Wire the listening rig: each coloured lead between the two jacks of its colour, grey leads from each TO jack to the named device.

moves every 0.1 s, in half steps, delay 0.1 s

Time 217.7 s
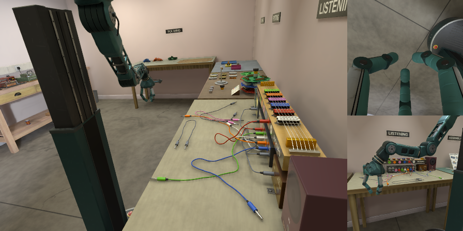C522 R447604591498600506469505405029t500477652i520512652m481511652e438546505

R502500500
hold
hold
B501500494
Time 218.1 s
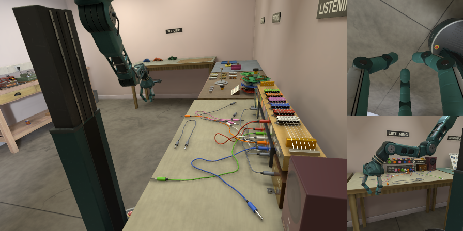C522 R447604591497600507469506405029t500477652i520512652m481511652e438547504

B504500484
B507500471
B509500460
R506500499 B511499449
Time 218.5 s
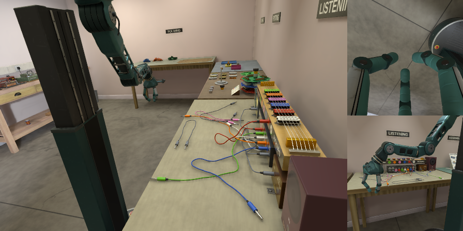C522 R458605588498600507463506407029t500477652i520512652m481511652e444547502

B514499439
R504498499 B516499432
B518499426
R501500497 B519499420
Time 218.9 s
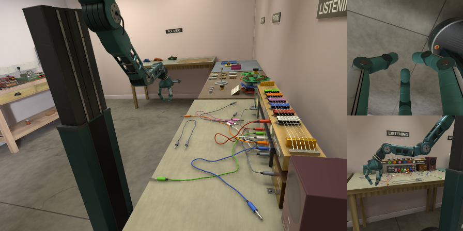C522 R484604579499600507449506414029t500477652i520512652m481511652e454547497

B519498415
R501500497 B519498413
B520498414
B520498417
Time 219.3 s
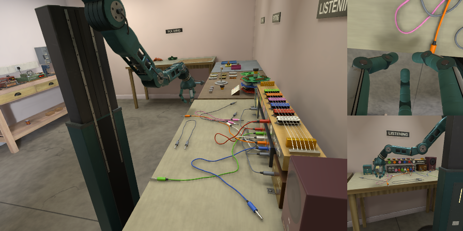C522 R524605553501600507428506431029t500477652i520512652m481511652e475547481

B519498421
B517498427
B515499434
B513499442
